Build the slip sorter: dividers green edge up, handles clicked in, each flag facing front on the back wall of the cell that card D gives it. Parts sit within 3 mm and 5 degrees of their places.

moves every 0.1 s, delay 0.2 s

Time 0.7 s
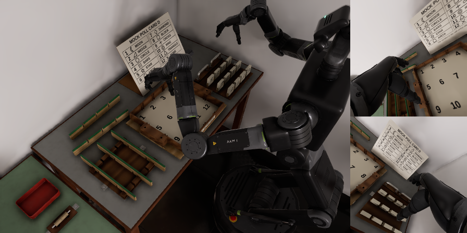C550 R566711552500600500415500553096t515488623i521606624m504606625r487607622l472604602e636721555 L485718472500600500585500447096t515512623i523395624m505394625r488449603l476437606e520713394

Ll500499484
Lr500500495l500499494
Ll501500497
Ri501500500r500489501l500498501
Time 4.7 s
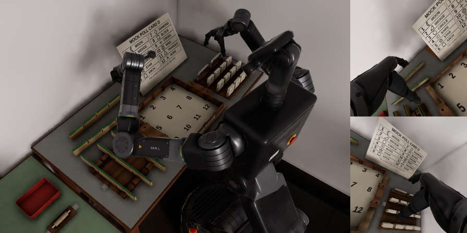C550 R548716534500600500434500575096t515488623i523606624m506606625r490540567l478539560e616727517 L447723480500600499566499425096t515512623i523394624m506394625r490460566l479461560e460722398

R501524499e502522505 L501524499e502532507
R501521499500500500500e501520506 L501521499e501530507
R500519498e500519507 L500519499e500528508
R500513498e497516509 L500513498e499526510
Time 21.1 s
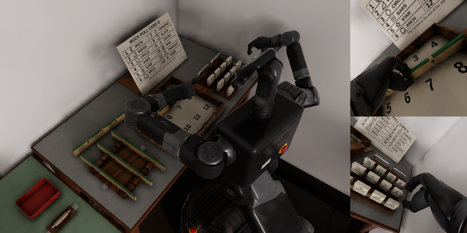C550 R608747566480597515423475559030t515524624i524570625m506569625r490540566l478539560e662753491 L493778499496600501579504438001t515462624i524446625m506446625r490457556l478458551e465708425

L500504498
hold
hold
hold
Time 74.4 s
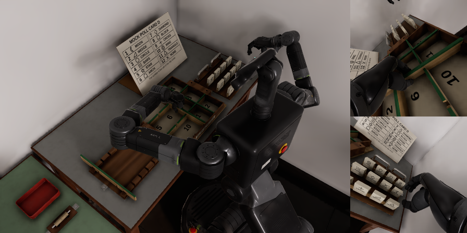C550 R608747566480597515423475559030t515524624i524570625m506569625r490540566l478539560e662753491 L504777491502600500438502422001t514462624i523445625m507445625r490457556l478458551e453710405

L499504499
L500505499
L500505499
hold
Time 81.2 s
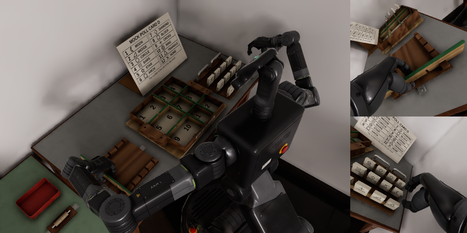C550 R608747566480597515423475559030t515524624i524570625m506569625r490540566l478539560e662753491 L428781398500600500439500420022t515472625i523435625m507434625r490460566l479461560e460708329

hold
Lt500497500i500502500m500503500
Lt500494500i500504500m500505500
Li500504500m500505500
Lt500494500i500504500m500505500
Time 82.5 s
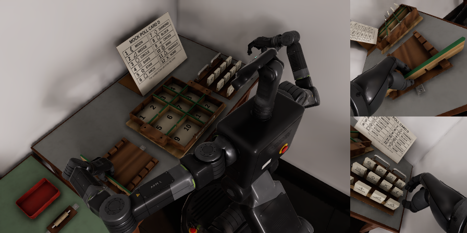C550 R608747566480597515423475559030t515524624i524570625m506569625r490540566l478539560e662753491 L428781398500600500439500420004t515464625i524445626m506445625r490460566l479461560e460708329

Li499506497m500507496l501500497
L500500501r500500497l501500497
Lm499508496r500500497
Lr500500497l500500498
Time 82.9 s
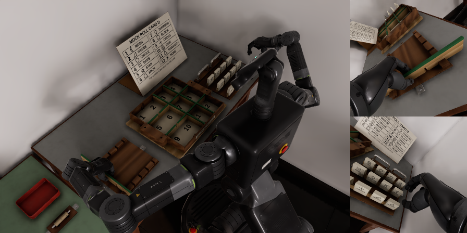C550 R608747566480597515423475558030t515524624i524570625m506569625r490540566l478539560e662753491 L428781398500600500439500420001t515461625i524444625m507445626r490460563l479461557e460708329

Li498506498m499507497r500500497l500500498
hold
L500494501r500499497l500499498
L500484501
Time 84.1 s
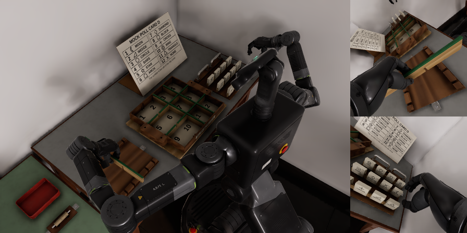C550 R608747566480597515423475559030t515524624i524570625m506569625r490540566l478539560e662753491 L441759414500600500439500420001t515461625i523444625m506445626r490458556l478459551e460706329

L537499543e488500521
L537499543e487499525
L537499544501500499500e487501527
L536500543e487503530
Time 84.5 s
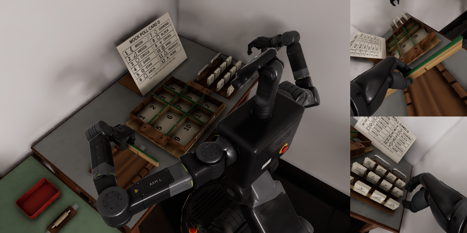C550 R608747566480597515423475558030t515524624i524570625m506569625r490540566l478539560e662753491 L454759429501600500439501420001t515461625i523444625m506445626r490458556l478459551e455706337

L536499543e487501535
L536499543501500500500e488500538
L537499543e489500540
L537499542502500500500e492501544
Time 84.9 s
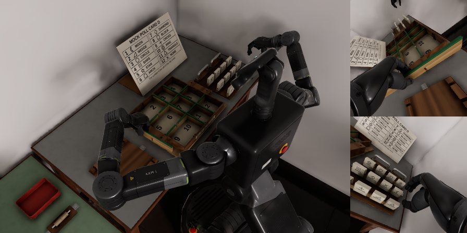C550 R608747566480597515423475559030t515524624i524570625m506569625r490540566l478539560e662753491 L468759446501600501440501420001t515461625i523444625m506445626r490458556l478459551e449707352

L537500542e494502546
L535501542502499499500e497501548
L532507538e499502545
L527512532e501504539
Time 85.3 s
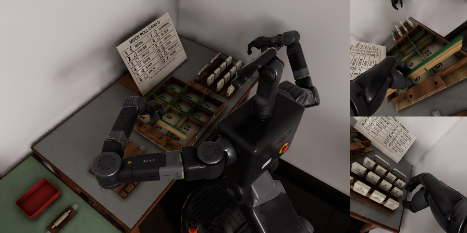C550 R608747566480597515423475559030t515524624i524570625m506569625r490540566l478539560e662753491 L484760466502600502440503420001t515461625i523444625m506445626r490458556l478459551e447707370

L519514522
L510516511
L503512503
hold
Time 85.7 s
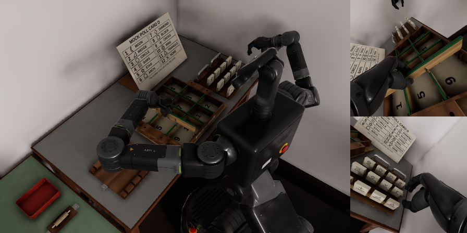C550 R608747566480597515423475559030t515524624i524570625m506569625r490540566l478539560e662753491 L491765474502600502440503420001t515461625i523444625m506445626r490458556l478459551e447709382

hold
hold
hold
hold
L499499498
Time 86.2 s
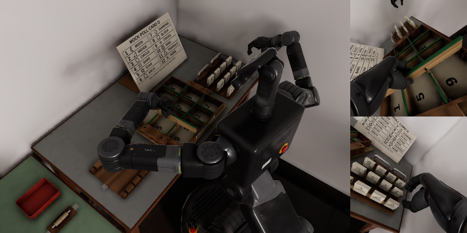C550 R608747566480597515423475559030t515524624i524570625m506569625r490540566l478539560e662753491 L491766474502600503440503420001t515461625i523444625m506445626r490458556l478459551e447710382

hold
hold
Lt500485495i499507497r500499499l500499500
hold
hold
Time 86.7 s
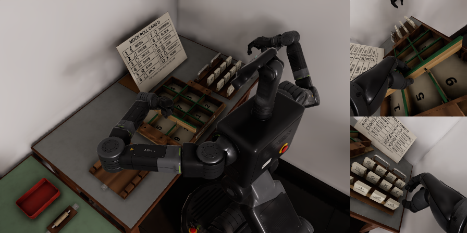C550 R608747566480597515423475559030t515524624i524570625m506569625r490540566l478539560e662753491 L491766474502600503440503420001t515461625i524444625m506445626r490458556l478459551e447710382

hold
hold
hold
L499500498500500501500
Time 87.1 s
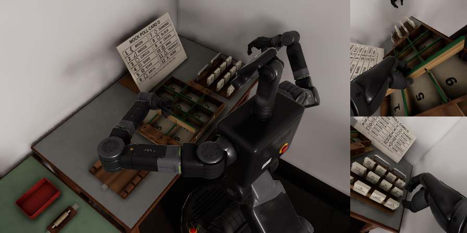C550 R608747566480597515423475559030t515524624i524570625m506569625r490540566l478539560e662753491 L491766474502600503440503420001t514461625i524445625m506444626r490457556l478458551e447710382

L499500498499500502500
L500501498499500503500
L500502499
L500504499
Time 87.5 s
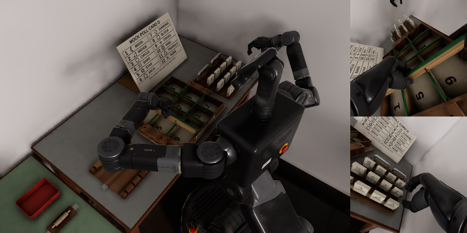C550 R608747566480597515423475559030t515524624i524570625m506569625r490540566l478539560e662753491 L491767473500600502440501420001t514461625i524445625m506444626r490457556l478458551e447709382

L500505499
L499505499
L499504498
L499503498
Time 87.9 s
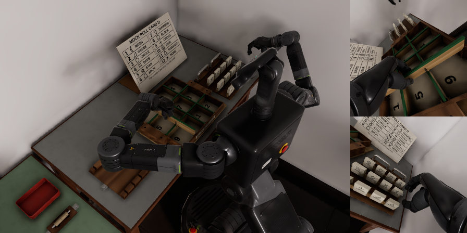C550 R608747566480597515423475559030t515524624i524570625m506569625r490540566l478539560e662753491 L491769473499600502440501420001t514461625i524445625m506444626r490457556l478458551e447710383

L501502499
L501502500
L500502499
L498502498
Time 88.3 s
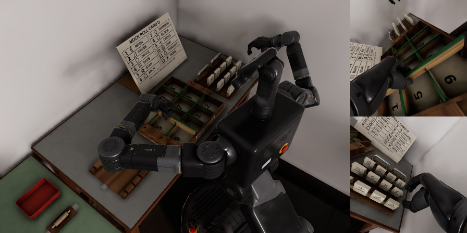C550 R608747566480597515423475559030t515524624i524570625m506569625r490540566l478539560e662753491 L491770473499600502440501420001t514461625i524445625m506444626r490457556l478458551e447711383

L499501499
L499501499
hold
hold
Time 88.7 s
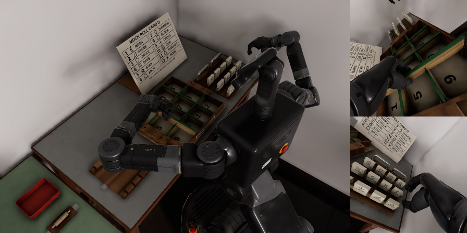C550 R608747566480597515423475559030t515524624i524570625m506569625r490540566l478539560e662753491 L491771473499600502440501420001t514460625i524444625m506444626r490457556l478458551e447711383

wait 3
L500500499
L500502499
L500503499
L500504499500500501500
L500504499
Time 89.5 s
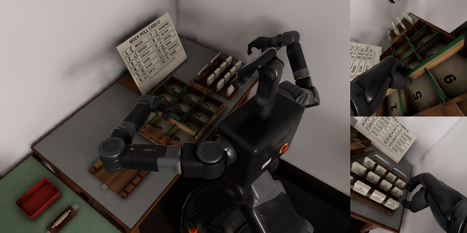C550 R608747566480597515423475559030t515524624i524570625m506569625r490540566l478539560e662753491 L491772473499600502440501420001t514460625i524444625m506444626r490457556l478458551e447712383

L500505499
L499505499
L499505499
L499505499
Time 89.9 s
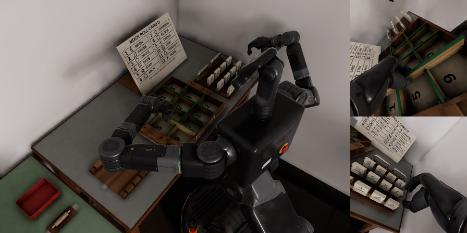C550 R608747566480597515423475559030t515524624i524570625m506569625r490540566l478539560e662753491 L491774473498600502440500420001t514460625i524444625m506444626r490457556l478458551e448713383

L500505499
L500504499
L500504499
L499504499
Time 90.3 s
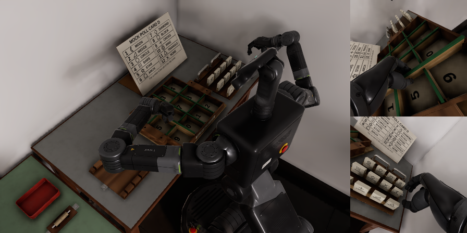C550 R608747566480597515423475559030t515524624i524570625m506569625r490540566l478539560e662753491 L491776473498600502440500420001t514460625i524444625m506444626r490457556l478458551e448714383

L499505499e500499502
L499505499
L500505499t502485495i498508497
L500503499
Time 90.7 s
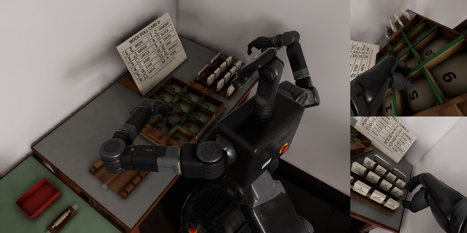C550 R608747566480597515423475559030t515524624i524570625m506569625r490540566l478539560e662753491 L491779473498600502440500420001t514460625i524444625m506444626r490457556l478458551e448714384

hold
hold
L499501499t501489496i499506498m500506498
Lt500496499i500502499m500502499
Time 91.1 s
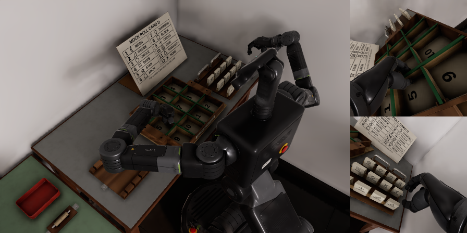C550 R608747566480597515423475559030t515524624i524570625m506569625r490540566l478539560e662753491 L491779473498600502440500420002t515461625i524444625m507444626r490457556l478458551e448714384

Lt500501500i500499500m500499500
Lt500501500i500498500
Lt500502500i500498500m500498500
Lt500502500i500498500m500498500
Lt500507500i500495500m500494500r500501501l500501501
Lt500507499i500495500r500501502l501503503
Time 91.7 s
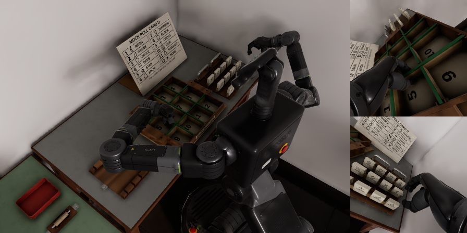C550 R608747566480597515423475559030t515524624i524570625m506569625r490540566l478539560e662753491 L491780473498600502440500420006t514463625i524442625m507442626r490457556l478458551e448715384

Li500497500m500497499r500500505l501503504
Lt501502499r500501504l501501505
Lt501499500i500501500m500501500r500501506l500500504
hold
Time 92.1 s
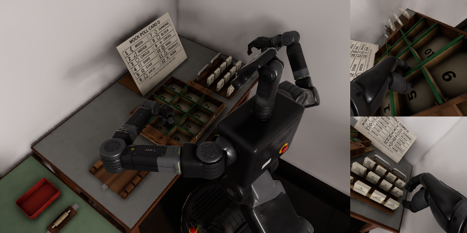C550 R608747566480597515423475559030t515524624i524570625m506569625r490540566l478539560e662753491 L491780473498600502440500420017t515470624i524438625m506438625r490459561l478461556e448715384

L500498499t500502500i500498500m500498500r500501504l500500502
L500489499i500497500r500500502l501500502
L500477499r500500502
L499461499m500499500
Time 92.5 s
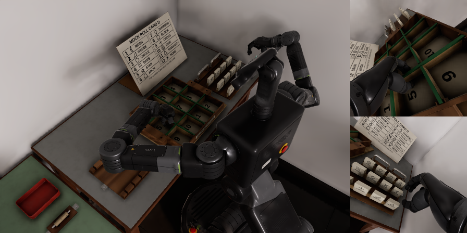C550 R608747566480597515423475559030t515524624i524570625m506569625r490540566l478539560e662753491 L491779473498600502440500420019t515470624i524436625m506436625r490460565l478461558e448714384

L499452496t500503500i500497500m500497500l500500501
L496449487500499500500t500505500i500495500m500495500e497475484
L493452476500498500500t500504500
L489462464500496499500
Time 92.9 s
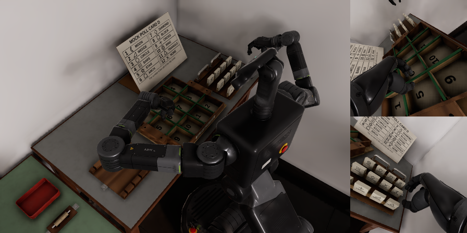C550 R608747566480597515423475559030t515524624i524570625m506569625r490540566l478539560e662753491 L490759470498600502441500419027t515474624i524432625m507432625r490459566l478461559e447707380

L487472455499493499500
L485483449499492499500
L484489447499492499500
L484493446499493499500
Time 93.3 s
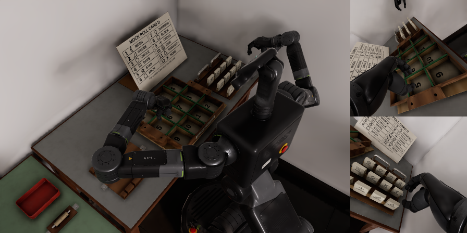C550 R608747566480597515423475558030t515524624i524570625m506569625r490540566l478539560e662753491 L485749453498600502448501414030t515475624i524430625m507431625r490459566l478461560e447702362

L484494446499493500500
L484495446499493500500
L483495446499493499500
L483495447499493499500
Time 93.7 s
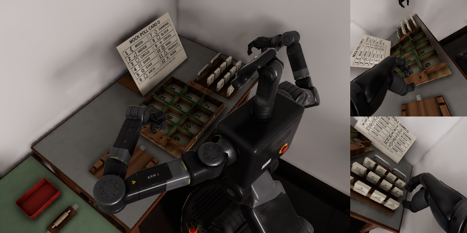C550 R608747566480597515423475559030t515524624i524570625m506569625r490540566l478539560e662753491 L480747434498600501456500410030t515475624i524430625m507431625r490459566l478461560e455703336

L483494446499493499500
L484495447499493499500
L484495448499493499500e546508455
L485497454499493500500e542509466
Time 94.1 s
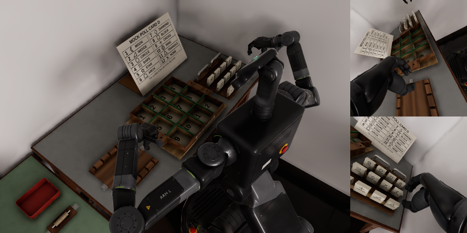C550 R608747566480597515423475558030t515524624i524570625m506569625r490540566l478539560e662753491 L474745412500600501465501406030t515475624i524430625m507431625r490459566l478461560e472704314

L487499462499495500500e535508475
L490504473499497500500e525504484
L494506485e515502491
L497505494e506500497
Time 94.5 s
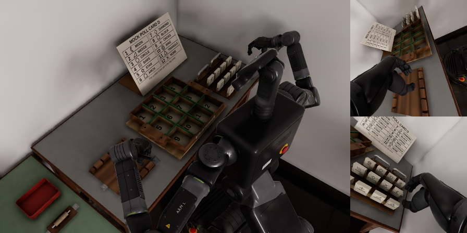C550 R608747566480597515423475558030t515524624i524570625m506569625r490540566l478539560e662753491 L469744396500600501472501404030t515475624i524430625m507431625r490459566l478461560e487707303

Le501502500
hold
hold
hold
